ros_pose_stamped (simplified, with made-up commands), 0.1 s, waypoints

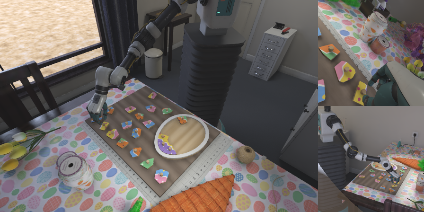R 425 -678 65, 0 1 -100, 85 -52 -1, 12, tips 15 28 124, 15 66 126, 6 44 74, -10 40 66, -22 39 60. Base. Camera 1073 -476 723, -73 9 -67, 12 99 0
pose: {position: {x: 0.4249, y: -0.6780, z: 0.0649}, orientation: {x: -0.872, y: -0.490, z: -0.001, w: 0.004}}
gripper: {position: 0.0117}
thumb: {thumb_x: 0.0153, thumb_y: 0.0280, thumb_z: 0.1244}
index: {index_x: 0.0152, index_y: 0.0657, index_z: 0.1258}
middle: {middle_x: 0.0059, middle_y: 0.0436, middle_z: 0.0738}
ring: {ring_x: -0.0096, ring_y: 0.0403, ring_z: 0.0656}
little: {little_x: -0.0215, little_y: 0.0392, little_z: 0.0596}
base: {forward: 0.0000, left: 0.0000, turn_left: 0.000}

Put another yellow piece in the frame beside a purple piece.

pose: {position: {x: 0.4246, y: -0.6792, z: 0.0615}, orientation: {x: -0.872, y: -0.490, z: 0.000, w: 0.001}}
gripper: {position: 0.0121}
thumb: {thumb_x: 0.0154, thumb_y: 0.0282, thumb_z: 0.1245}
index: {index_x: 0.0155, index_y: 0.0650, index_z: 0.1258}
middle: {middle_x: 0.0058, middle_y: 0.0437, middle_z: 0.0734}
ring: {ring_x: -0.0097, ring_y: 0.0403, ring_z: 0.0657}
little: {little_x: -0.0209, little_y: 0.0393, little_z: 0.0582}
base: {forward: -0.0001, left: 0.0000, turn_left: 0.001}
